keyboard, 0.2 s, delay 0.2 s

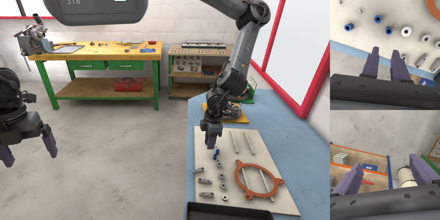R -362 354 352, 0 100 0, 95 0 30, 94. L 182 513 575, 0 100 0, 6 0 -100, 26. Base. Camera 613, -1 52 86, 100 1 0

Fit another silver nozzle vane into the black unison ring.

L> a10 f17 s20 q4
